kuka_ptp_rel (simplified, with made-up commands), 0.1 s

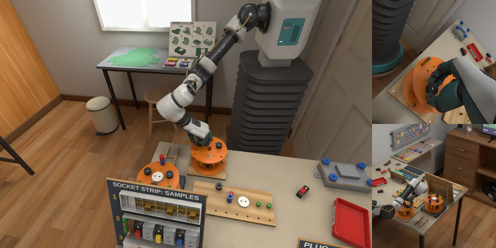R joints 26 41 82 78 -110 -84, 427 -395 110, -1 0 -100, -5 100 0, 20, tips 15 31 123, 24 65 125, 6 66 125, -10 40 63, -21 39 57. Torso joints 387. Base. Camera 978 -398 685, -76 -6 -65, -5 100 -4

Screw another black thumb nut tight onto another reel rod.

PTP_REL {A1 -5.69, A2 3.97, A3 5.25, A4 1.74, A5 10.23, A6 10.47}
GRIP(5.0)
SET_thumb({thumb_x 0.1, thumb_y 1.8, thumb_z -0.3})
SET_little({little_x -0.4, little_y 0.1, little_z -1.5})
